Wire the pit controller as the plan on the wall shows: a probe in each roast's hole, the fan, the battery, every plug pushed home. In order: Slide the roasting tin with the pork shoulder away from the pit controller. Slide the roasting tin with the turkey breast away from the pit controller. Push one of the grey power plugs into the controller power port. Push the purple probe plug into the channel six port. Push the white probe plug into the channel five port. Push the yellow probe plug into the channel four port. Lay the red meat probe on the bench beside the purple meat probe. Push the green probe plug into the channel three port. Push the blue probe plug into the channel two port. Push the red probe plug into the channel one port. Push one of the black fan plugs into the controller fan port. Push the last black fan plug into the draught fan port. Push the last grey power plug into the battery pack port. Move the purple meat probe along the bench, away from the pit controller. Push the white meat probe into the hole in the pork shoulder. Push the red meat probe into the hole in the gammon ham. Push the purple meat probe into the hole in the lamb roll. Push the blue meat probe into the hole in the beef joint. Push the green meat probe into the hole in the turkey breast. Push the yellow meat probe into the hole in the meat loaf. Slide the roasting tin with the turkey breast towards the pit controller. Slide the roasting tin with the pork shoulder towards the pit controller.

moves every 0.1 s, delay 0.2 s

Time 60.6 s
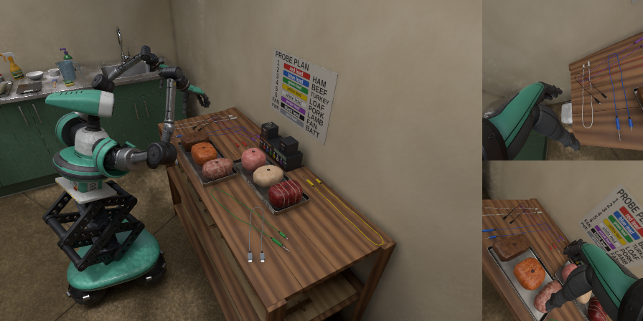C535 R444641559500600499564500577096t515488623i521606624m504606625r487607622l472604602e417665499 L395649657501600500436500423096t515512623i521394624m504394625r487393622l472396602e306644643

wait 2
L500501500
R500501500e498497494 Le497496502
Re497495491 Le496493503
Re497493489 Le494490503
Re497494489 L499501500e495491504
R500501501e496492488 Le494489503
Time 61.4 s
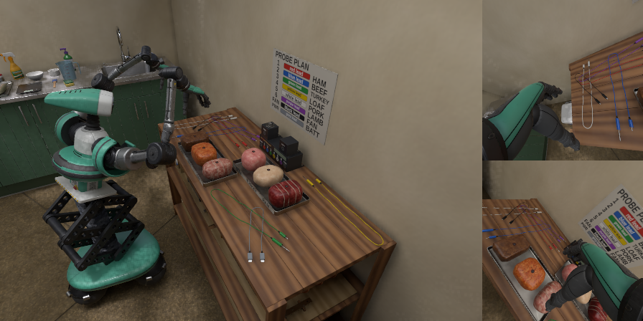C535 R445641559500600499564500577096t515488623i521606624m504606625r487607622l472604602e417663496 L395649657501600500436500423096t515512623i521394624m504394625r487393622l472396602e304642644

Re495491486 Le493487503
Re495490486 Le493485503
Re494489484 L500500500e492484502
Re493488485 Le493485502
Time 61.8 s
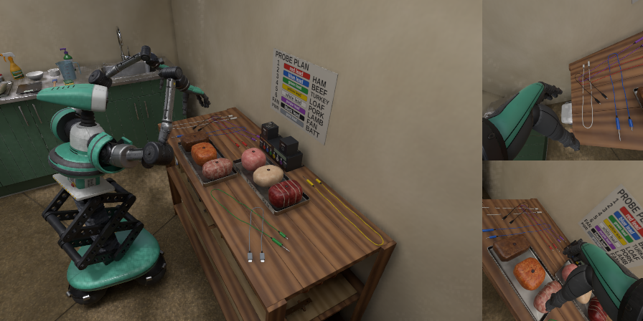C535 R445642559500600499564500577096t515488623i521606624m504606625r487607622l472604602e415660491 L395650657500600500436500423096t515512623i521394624m504394625r487393622l472396602e301636645

R500501499e493489486 Le494486502
Re493488486 Le494485501
Re493487487 Le494485501
Re493486487 Le494485500
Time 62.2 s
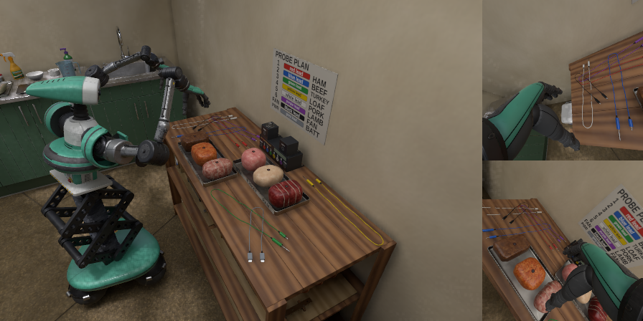C535 R445642559500600499564500577096t515488623i521606624m504606625r487607622l472604602e412655485 L395649657501600500436500423096t515512623i521394624m504394625r487393622l472396602e299630645

R499499500e493487488 Le495485500
Re494487489 L500500500e496486500
Re493486488 Le496485500
Re492484487 Le495483499
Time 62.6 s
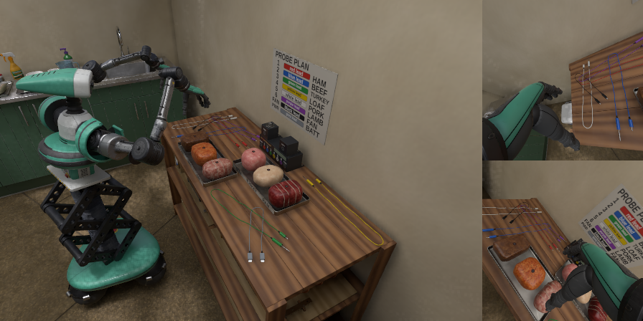C535 R444642559500600499564500577096t515488623i521606624m504606625r487607622l472604602e409649480 L395650657500600500436500423096t515512623i521394624m504394625r487393622l472396602e297624645

Re492484488 Le495483499
R499500499e494487490 L499499500e496486499
Re495490493 Le497490499
R500499500e497493495 L500499500e498493499
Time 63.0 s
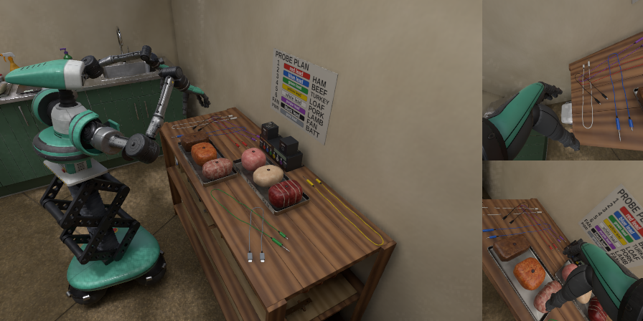C535 R444642559500600499564501577096t515488623i521606624m504606625r487607622l472604602e406643475 L395649657500600500436500423096t515512623i521394624m504394625r487393622l472396602e295617645

Re498494497 Le499494499
hold
hold
hold
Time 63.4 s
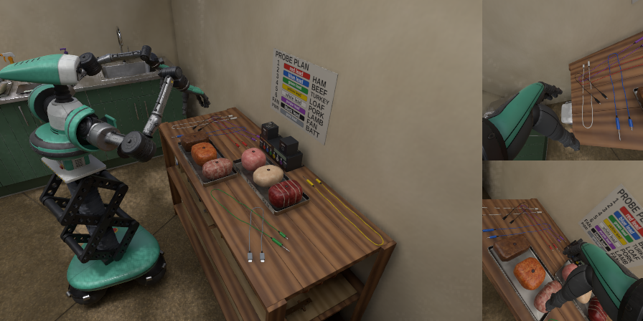C535 R444642559500600499564501577096t515488623i521606624m504606625r487607622l472604602e405641474 L395649657500600500436500423096t515512623i521394624m504394625r487393622l472396602e295615644

hold
hold
Rm500497500
Ri498500500m500480498r500487501l500497502
Ri496500500m501453483r500460494l502476507
